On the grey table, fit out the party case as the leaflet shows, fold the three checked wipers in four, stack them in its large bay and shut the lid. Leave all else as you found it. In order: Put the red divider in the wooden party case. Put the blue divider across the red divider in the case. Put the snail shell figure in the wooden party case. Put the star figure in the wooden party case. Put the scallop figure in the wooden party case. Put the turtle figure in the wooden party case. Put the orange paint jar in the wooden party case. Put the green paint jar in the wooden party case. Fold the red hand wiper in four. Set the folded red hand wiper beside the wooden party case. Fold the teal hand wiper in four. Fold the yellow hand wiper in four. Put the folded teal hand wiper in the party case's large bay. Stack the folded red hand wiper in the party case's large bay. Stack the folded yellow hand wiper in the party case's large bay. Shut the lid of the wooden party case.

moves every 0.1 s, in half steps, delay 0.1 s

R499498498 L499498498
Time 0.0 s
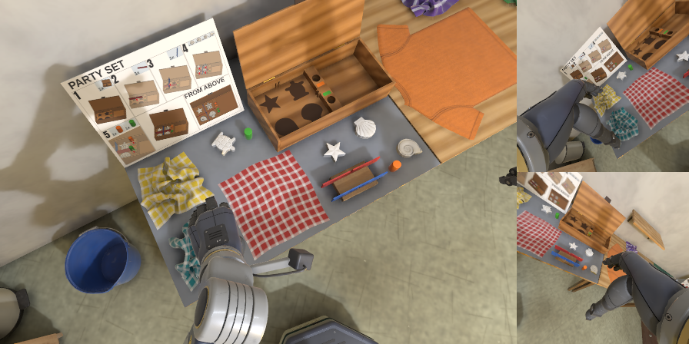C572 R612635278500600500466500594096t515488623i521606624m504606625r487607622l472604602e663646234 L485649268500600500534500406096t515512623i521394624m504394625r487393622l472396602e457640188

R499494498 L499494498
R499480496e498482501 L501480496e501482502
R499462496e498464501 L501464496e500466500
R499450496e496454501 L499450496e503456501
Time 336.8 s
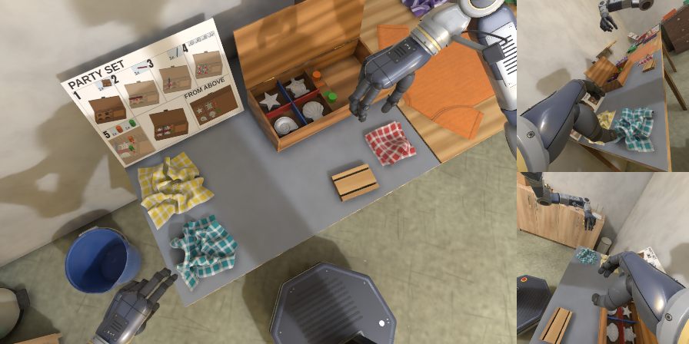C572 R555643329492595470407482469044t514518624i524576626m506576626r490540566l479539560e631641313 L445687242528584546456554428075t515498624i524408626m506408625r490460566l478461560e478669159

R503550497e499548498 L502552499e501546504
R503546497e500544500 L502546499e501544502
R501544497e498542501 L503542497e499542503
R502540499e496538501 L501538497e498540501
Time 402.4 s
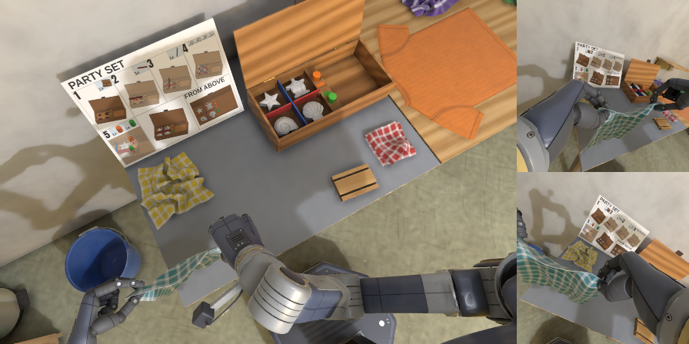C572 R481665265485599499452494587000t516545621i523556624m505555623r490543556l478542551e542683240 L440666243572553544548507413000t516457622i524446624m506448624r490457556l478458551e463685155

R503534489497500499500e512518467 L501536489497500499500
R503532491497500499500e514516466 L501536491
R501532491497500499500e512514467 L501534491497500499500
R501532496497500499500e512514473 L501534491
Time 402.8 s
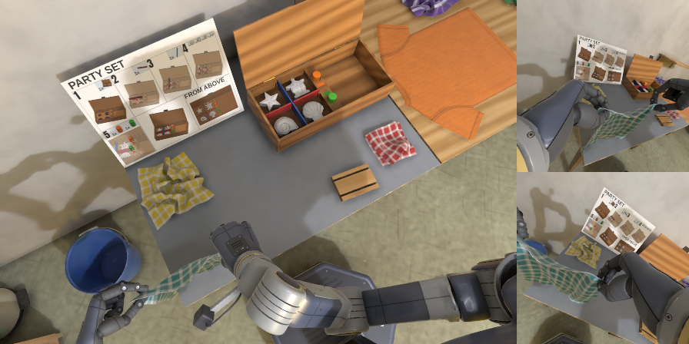C572 R481673263486599497451496587000t516545621i523556624m505555623r490543556l478542551e544687232 L439674241573553543548505412000t516457622i524446624m506448624r490457556l478458551e466689154

R501530502497500499500e508512487 L503534495496500499500
R495524512497500499500e504508501 L499532503496500499500
R492522521497500499500 L497528511496500499500
R490520526497500499500 L492524519
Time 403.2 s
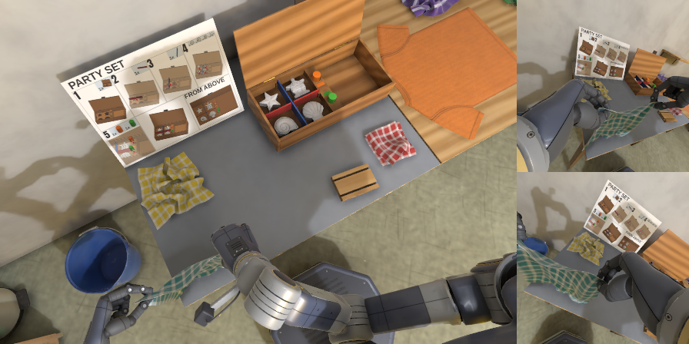C572 R480679263488599494451499587000t516545621i523556624m505555623r490543556l478542551e546690229 L439681240574553542548502412000t516457622i524446624m506448624r490457556l478458551e468692154

R489520525 L489520525497500499500e486496515
R487518525 L488518527e486496515
R489516525 L488518527e487498517
R489516525 L488518527
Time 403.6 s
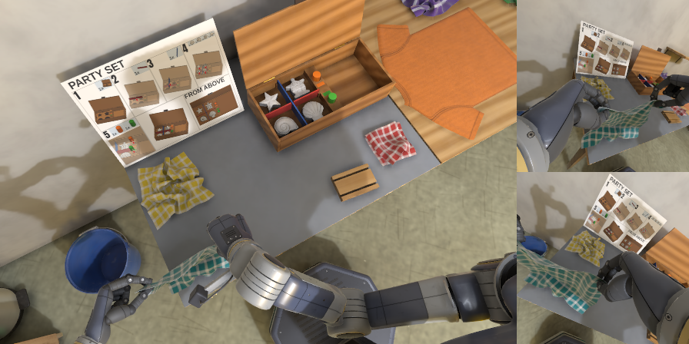C572 R477684269488599493451500587000t516545621i523556624m505555623r490543556l478542551e546690232 L436686246574553541548500412000t516457622i524446624m506448624r490457556l478458551e466692157

R490518526 L488518527
R489520525 L490520526
R489522525 L490520526
R490522522 L489520525
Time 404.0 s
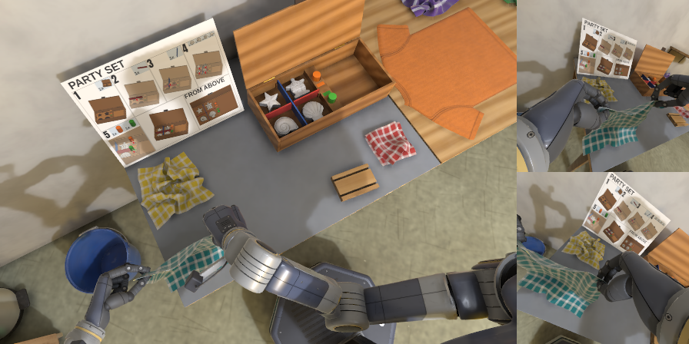C572 R474688275488599493451500587000t516545621i523556624m505555623r490543556l478542551e546691235 L433691252574553541548500412000t516457622i524446624m506448624r490457556l478458551e463693161

R490522522 L489522525
R492522521 L490524522
R492524521 L490524522
R490524520 L490524522
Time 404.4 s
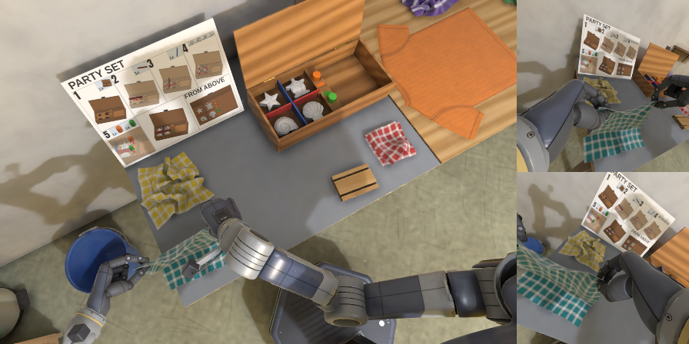C572 R471694280488599493451500587000t516545621i523556624m505555623r490543556l478542551e546692238 L430696257574553541548500412000t516457622i524446624m506448624r490457556l478458551e461694166

R492524519 L490526522e491498518
R493526519503500501500 L490526522503500501500
R495528516505500503500 L492526519503500503500
R494528514505500503500 L493528517506500504500
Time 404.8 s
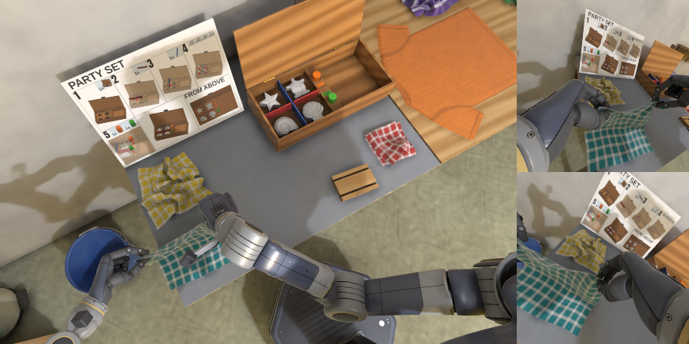C572 R468699284488599494451500587000t516545621i523556624m505555623r490543556l478542551e547694240 L427702262574553541548501412000t516457622i524446624m506448624r490457556l478458551e460694170

R494528513506500504500 L494530514506500504500
R495526512506500504500 L495528512505500503500
R497522511 L497522509505498503500
R499516509503500501500 L499516509
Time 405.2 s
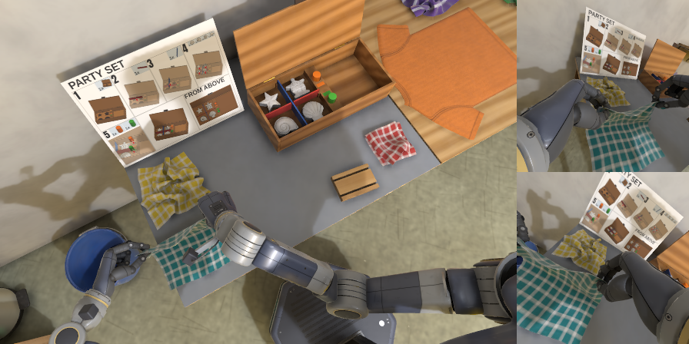C572 R466706287486599498451495587000t516545621i523556624m505555623r490543556l478542551e550698241 L425709266573553543548505412000t516457622i524446624m506448624r490457556l478458551e460697174

R499510504503500501500 L500512506503500501500
hold
R502500499 L502500499
R502498499501500502500
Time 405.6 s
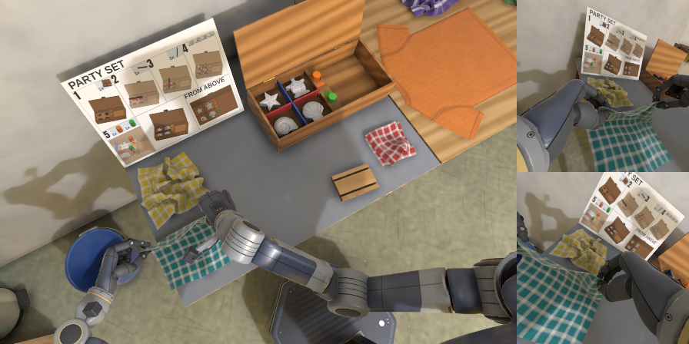C572 R466709289485599499451494587000t516545621i523556624m505555623r490543556l478542551e550699242 L425712267573553544548508413000t516457622i524446624m506448624r490457556l478458551e461698175

hold
R504500499
R506502494503500501500 L505498496503500501500
R508502487505500503500 L506500492506500504500
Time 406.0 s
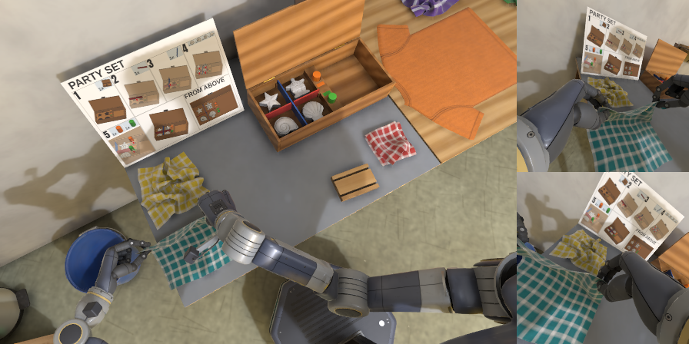C572 R466709289485599499451493587000t516545621i523556624m505555623r490543556l478542551e551699242 L425712267573553544548508413000t516457622i524446624m506448624r490457556l478458551e461698175

R513504481510500505500 L508502487508500506500
R515508476513500506500 L511504482511500507500
R515512474513500506500 L513504481513500506500
R515512476513500506500 L513506483513500506500e519516488
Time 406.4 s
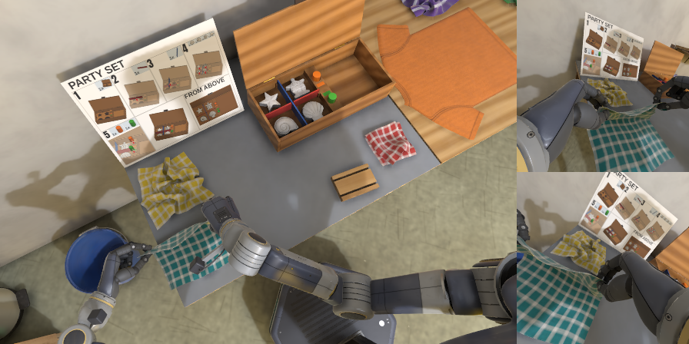C572 R468710285481598507452485586000t516545621i523556624m505555623r490543556l478542551e556706238 L426713264570553548547516413000t516457622i524446624m506448624r490457556l478458551e465703173

R515512476513500506500 L512508484513500506500
R515514476513500508500 L511508482513500506500
R514516477511500509500 L511510482513500506500
R514518477511500507500 L511512482513500506500
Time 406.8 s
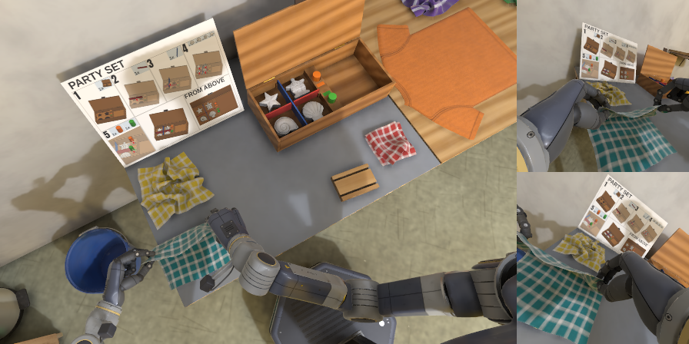C572 R470713281476596515453475584000t516545621i523556624m505555623r490543556l478542551e562711237 L428715261568551552547525415000t516457622i524446624m506448624r490457556l478458551e469705171

R514518477513500506500 L512514484511502507500
R514518479513500506500 L511514482511500507500
R514518479513500506500 L511514482512500505500
R514520477513500506500 L513514481512500505500
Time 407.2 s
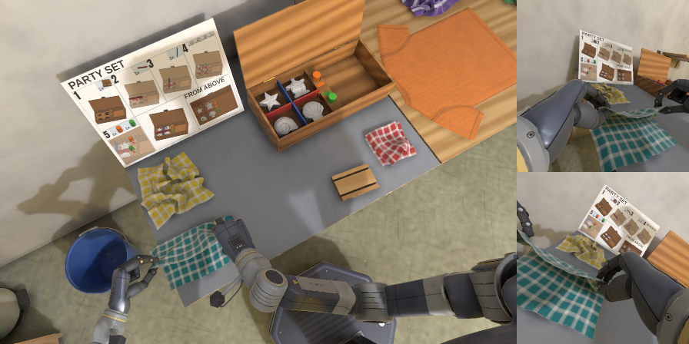C572 R473717276471593524454465582000t516545621i523556624m505555623r490543556l478542551e569717236 L429718258565550557545535418000t516457622i524446624m506448624r490457556l478458551e474710171

R514522477511500507500 L511518482511500507500
R514522477510500505500 L511520482511502507500
R515524476510500505500 L512522479510502505500
R514526477508500506500 L512524479510500505500
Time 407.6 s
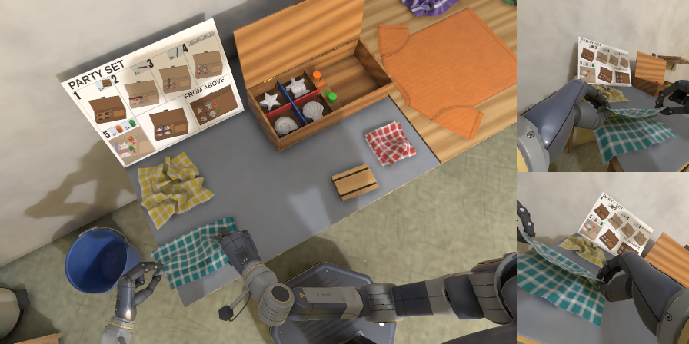C572 R475722272467589531456456578000t516545621i523556624m505555623r490543556l478542551e576721235 L431722254563548561543544421000t516457622i524446624m506448624r490457556l478458551e478713171

R512522479506500504500e521510493 L513522481508500504500
R512518484505500503500 L512518484505500503500
R510514486 L508512487503500503500
R508510491 L506508492
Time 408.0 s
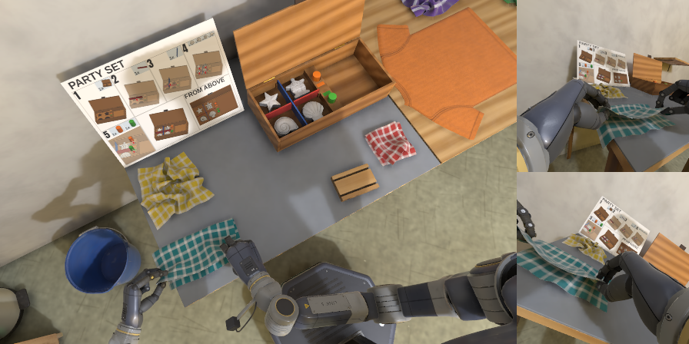C572 R477727268464586536458451576000t516545621i523556624m505555623r490543556l478542551e582723235 L434727250562546564542549424000t516457622i524446624m506448624r490457556l478458551e482716171

R504504494 L505504496
hold
L502498499
hold
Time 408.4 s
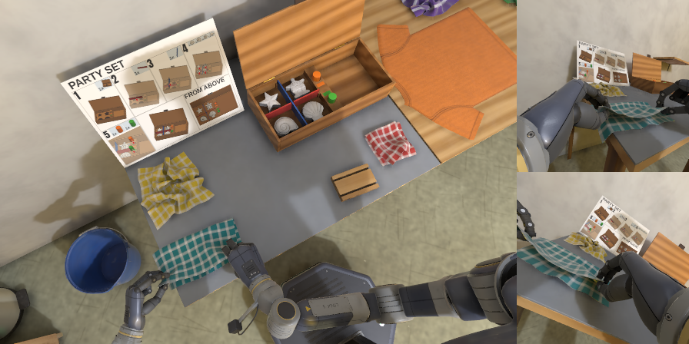C572 R478728266464586536458450576000t516545621i523556624m505555623r490543556l478542551e583724235 L434729249562546564541550424000t516457622i524446624m506448624r490457556l478458551e483717171

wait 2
R505498496 L505498496
R506498494 L506498492502500499500e502498493
R506498492t500501500i500498500m501500500r500499502l500499501 L506498492t500496499i499503499m500501499r500501502l500501501
R504498494t499492502i500503501m501504501r500499504l500499503 L504498494t499504501i500498500m500495501r500503504l501501503
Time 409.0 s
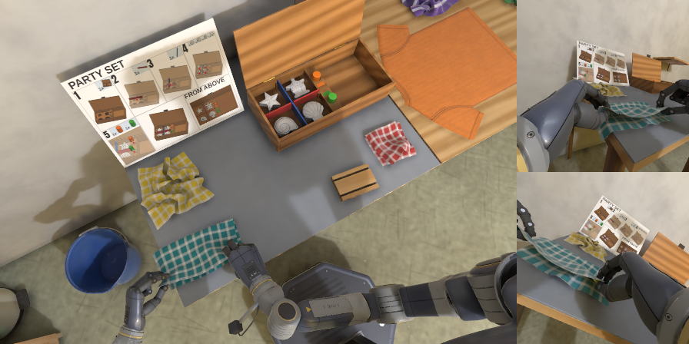C572 R478728266464586536458450576000t516545621i523556624m505555623r490543556l478542551e583724235 L435728248562546564542550424000t516457622i524446624m506448624r490457556l478458551e484717170

R503498497t499487503i500506501m501507502r500497507l501497506 Lt499511502i500493501m500491501r500502508l501502507
R504496499t499487502i500506501r500498508l501498507 L504496499i500494501r500501505l500501505
R502494499t499490501i500506501m500507501r500499505 Lt499512501i500491501m500491501
R502494499m500504500 L502496499t500505500i500496500m500496500r500500502l500500502
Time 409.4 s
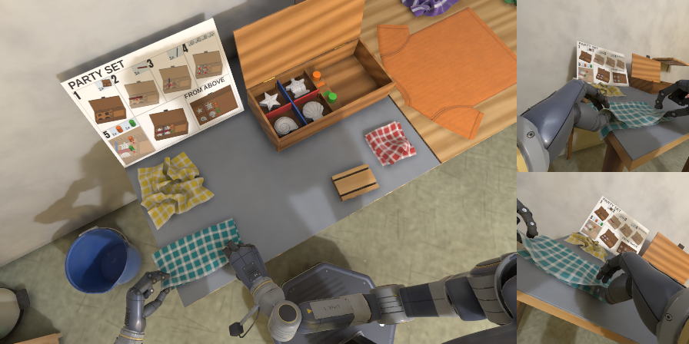C572 R479728265464586536458450576013t515534624i523561625m507561625r490540563l479539557e583724235 L435728248562545564542550424010t515465624i524440625m506440625r490459563l479461557e484717170

R504494499t500496500i500503500m500504500r500500501 L501496497t500505500i500495500m500495500
R504494499 L501494497r500500502
L501496497i500498500r500500502l501500501
hold
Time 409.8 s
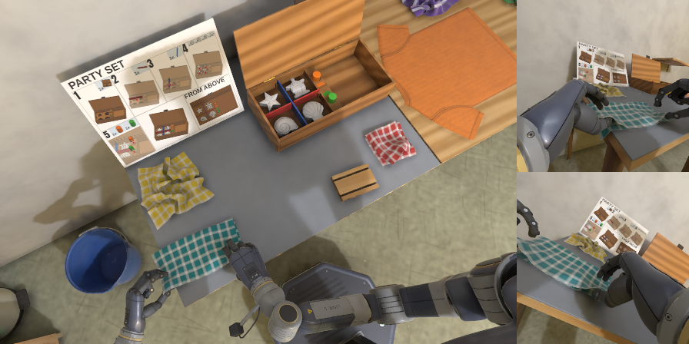C572 R479727265464586536458450576023t515528624i523565625m507566625r490540566l479539559e583724234 L435728248562545564542550424023t515472624i524434625m506434625r490459565l478461559e484717170

hold
hold
R509498489i500501500 L507498489
R514494479t500499500i500502500m500501500 L508498481t500502500i500498500m500498500
R521482479497496497500 L507498477499502504500
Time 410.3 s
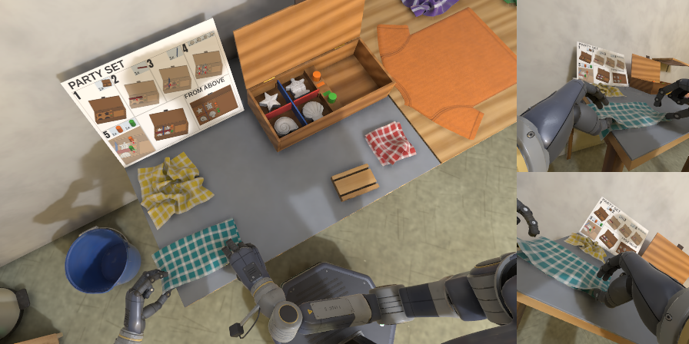C572 R479727264464586536458451576024t515527624i523566625m507567625r490540566l479539559e583724234 L435728247562545564542550424024t515473624i524434625m506433625r490459566l479461559e484717169

R524470488492494494500t500498500m500501500 L505498475500506506500t500504500i500496500m500496500
R525462505487492492500 L496498480499510509500
R523458520484488490500 L487496485499512511500t500504500i500496500m500496500
R522462531486484494500 L484496488500514513500t500504500
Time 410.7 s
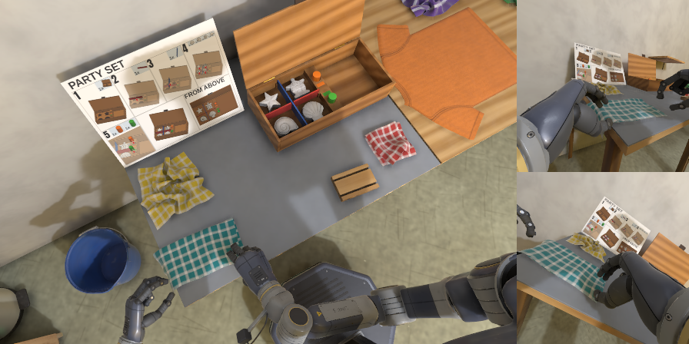C572 R484720262467590528451458577027t515525624i523568625m507568625r490540566l479539559e583724234 L435728241562549561535552422032t515476624i524430625m506429625r490459566l479461559e481714168

R525468538489482497500i500501500m500501500 L484496490500514513500t500504500i500496500m500496500
R529474545491480499500 L486494490500514513500t500504500
R528478550492480501500 L489494491498514513500t500504500i500496500m500496500
R527482552490480503500 L490498495500514515500
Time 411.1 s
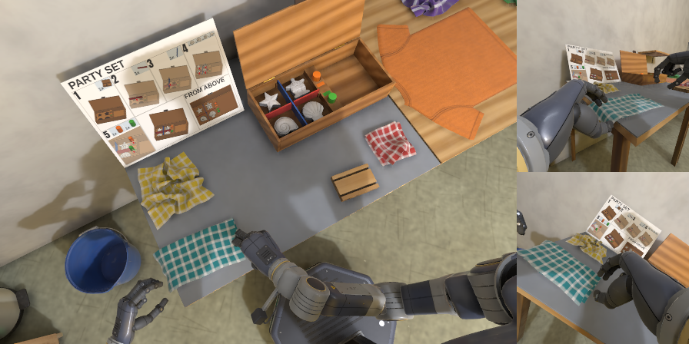C572 R489715269466593517441465573028t515525624i523568625m507568625r490540566l479539559e584725237 L431727239564554555523554419040t515480624i524426625m506425625r490459566l479461559e475710169

R527482552490480503500 L491500499502512514500t501504500i500496500m500497500
R527482552492480501500 L495502504504512513500m500497500
R527482552492480501500 L496502508504512513500t500504500i500497500m500497500
R527482552492480501500 L499504509506510513500i500497500m500497500
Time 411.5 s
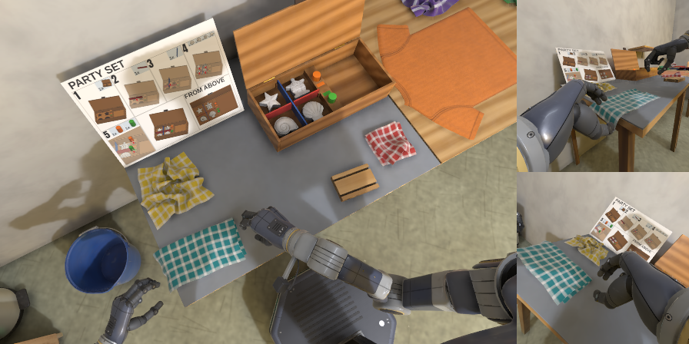C572 R494711280464593505431469566028t515525624i523569625m507569625r490540566l479539559e584725241 L429728239563560550510557419048t515485624i524421625m506422625r490459566l479461559e469706171

R527482552492480501500 L499504509507510515500t500504500i500496500m500497500
R527482552492480502500e469486522 L499504511507512515500m500497500
R527482552492478502500t500499500 L499504511506512513500t500504500i500497500m500497500
R527482550492478501500 L499504511506510513500m500497500
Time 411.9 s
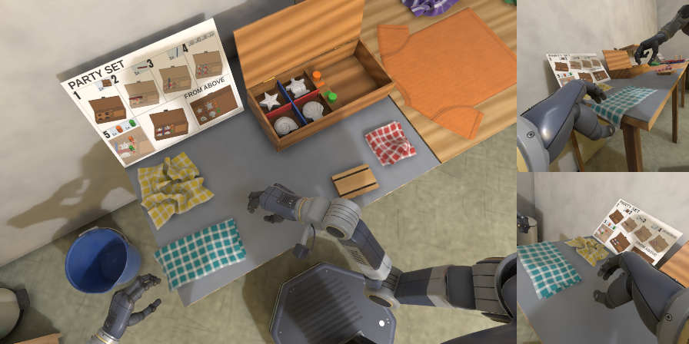C572 R499707292463593494422473556028t515525624i523569625m507569625r490540566l479539559e580723246 L428729241561564547497561421056t515489624i524417625m506418625r490459566l479461559e465703175

R528482550492480501500 L499504509505510515500t500503500i500497500m500497500
R532484547492482501500 L499504509505510515500t500503500i500497500m500497500
R535484543492482501500 L501504510506512513500t500503500i500497500m500497500
R541486537496482499500 L501504510506512513500t500503500i500497500m500497500
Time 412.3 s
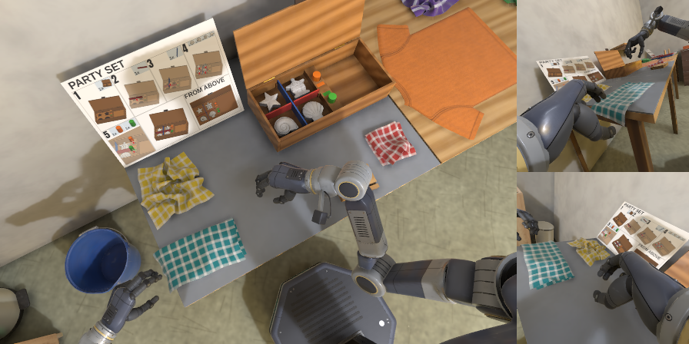C572 R506703303465592481414476544029t515524624i523569625m507569625r490540566l479539559e571717257 L427731243557569545483564425064t515493624i524414625m506414625r490459566l479461559e460700180

R548486531498484501500 L499504511507510515500t500503500i500497500m500497500
R551486528500484500500 L499504509507510515500t500503500i500497500m500497500
R553486527499484498500 L501502510506512513500t500503500i500497500m500497500
R553488527499484498500 L504504511506512513500t500503500i500497500m500497500
